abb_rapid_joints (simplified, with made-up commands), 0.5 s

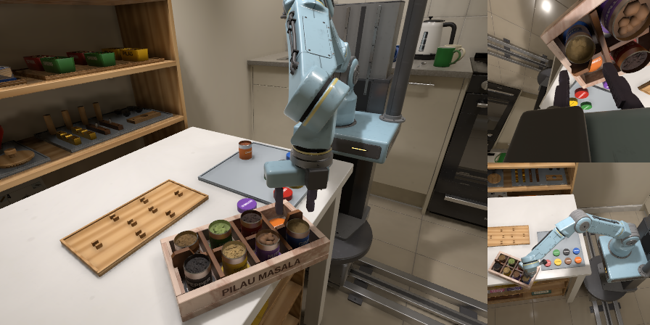R joints 0 55 26 72 -44 69 -29, 675 151 94, 0 0 -100, 63 -77 0, 47. Torso joints 459. Base. Camera 1078 299 400, -72 -52 -46, -56 82 -3
MoveAbsJ [-0.1,54.8,26.4,72.2,-43.7,68.6,-28.6], v10, fine, tool0;
g_MoveTo 46.6;
Set_torso [459.3];
Set_base [0.0,0.0,0.0];

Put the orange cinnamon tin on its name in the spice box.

MoveAbsJ [15.4,38.5,28.7,101.6,-38.5,54.2,-28.7], v400, fine, tool0;
g_MoveTo 50.4;
Set_base [0.1,-0.1,0.0];
